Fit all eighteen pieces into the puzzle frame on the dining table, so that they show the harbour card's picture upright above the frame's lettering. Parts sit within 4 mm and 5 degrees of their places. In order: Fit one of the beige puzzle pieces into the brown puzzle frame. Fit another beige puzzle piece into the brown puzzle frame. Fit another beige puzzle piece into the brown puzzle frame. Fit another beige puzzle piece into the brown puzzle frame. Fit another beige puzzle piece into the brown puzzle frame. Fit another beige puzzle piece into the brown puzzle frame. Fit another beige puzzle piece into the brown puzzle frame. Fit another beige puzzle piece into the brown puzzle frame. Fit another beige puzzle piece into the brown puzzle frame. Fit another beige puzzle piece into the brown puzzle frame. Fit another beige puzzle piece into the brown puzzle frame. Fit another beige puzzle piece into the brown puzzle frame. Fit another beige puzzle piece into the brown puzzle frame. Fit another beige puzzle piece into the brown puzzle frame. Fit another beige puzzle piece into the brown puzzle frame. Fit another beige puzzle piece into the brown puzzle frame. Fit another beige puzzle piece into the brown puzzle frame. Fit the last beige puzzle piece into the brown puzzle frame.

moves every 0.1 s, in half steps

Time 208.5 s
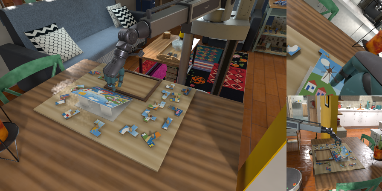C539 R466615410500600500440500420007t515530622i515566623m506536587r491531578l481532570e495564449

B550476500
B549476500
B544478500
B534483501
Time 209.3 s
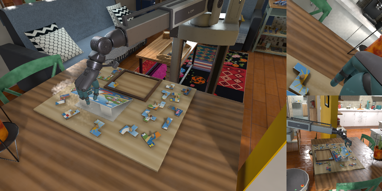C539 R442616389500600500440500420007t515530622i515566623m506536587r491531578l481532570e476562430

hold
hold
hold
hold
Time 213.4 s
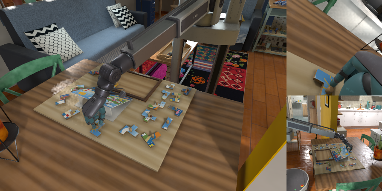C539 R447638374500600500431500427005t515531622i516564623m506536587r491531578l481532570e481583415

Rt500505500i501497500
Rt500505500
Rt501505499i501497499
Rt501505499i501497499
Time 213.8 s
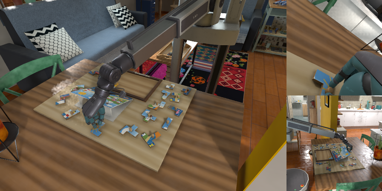C539 R447638374500600500431500427000t515536623i517561622m506536587r491531578l481532570e481583415

Rt501506499i501498500
Rt501507498
Rt500507498
Rt500507498i501498500
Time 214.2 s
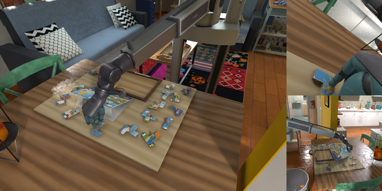C539 R447638374500600500431500427000t516539622i518562622m506536587r491531578l481532570e481583415

Rt500507498i501497500
R502498501
R502490501
R504476501
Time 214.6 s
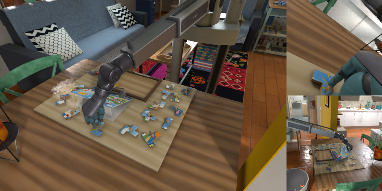C539 R447638374500600500431500427000t516540622i519562623m506536587r491531578l481532570e481582415

R503456503
R504438508
R505420516
R508410528
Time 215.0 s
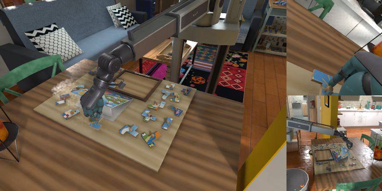C539 R447625375500600500431500427000t516540622i519562623m506537587r491531578l481532570e482571416

R514422555500502500500
R519444581
R524470606500502500500
R525494615
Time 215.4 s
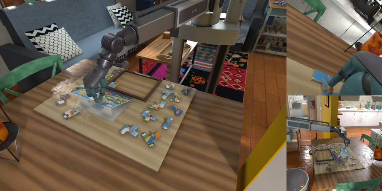C539 R451613391499600499431499428000t516540622i519562623m506537587r491531578l481532570e487560431

R526512617500502500500
R527526615
R526532617503502499500
R525532615503504499500
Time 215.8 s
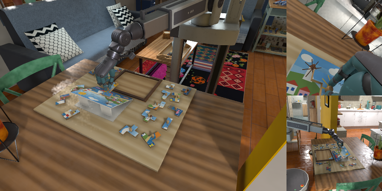C539 R456617415499600499430499429000t516540622i519562623m506537587r491531578l481532570e493563453

R527534615
R526534617
R525530608
R524528599502502501500
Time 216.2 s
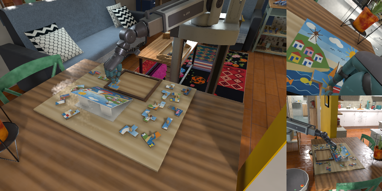C539 R461623438499600499429499430000t516540622i519562623m506537587r491531578l481532570e500568474

R519528579
R513526559
R507528531501502498500
R505530512
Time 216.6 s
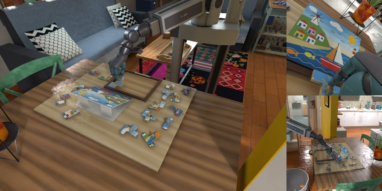C539 R463629451499600499428499431000t516540622i519562623m506537587r491531578l481532570e503573485

R503530503
R502522501
R502512501
hold
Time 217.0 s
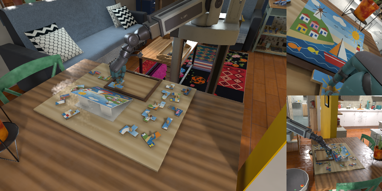C539 R463633451500600500428500431000t516540622i519562623m506537587r491531578l481532570e503576485

hold
hold
hold
R501502503498498506500
R501506504496496507500
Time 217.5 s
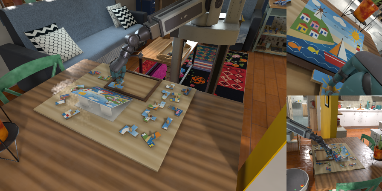C539 R463634451498600499428498430000t516540622i519562623m506537587r491531578l481532570e504577485

R503510505496496505500
R501512503
R501512498
R501510498
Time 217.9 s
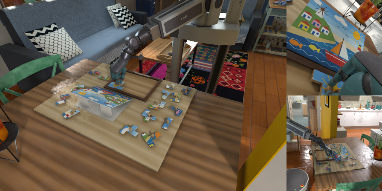C539 R463636451497600498429496429000t516540622i519562623m506537587r491531578l481532570e504579486

R501508498
hold
R502502501
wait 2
Rt499500500i500498500
Rt499500500i500499500
Rt500500499i500501500
Rt501500500
Ri500501500
Rt500499500i500501500
Rt500497500i500503501
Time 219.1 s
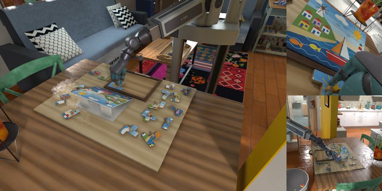C539 R463637451497600498429496429000t516538623i519564623m506536587r491531578l481532570e504580486

Rt500492500i499506501
Rt499492500i497504500
Ri497501500
Ri498498500
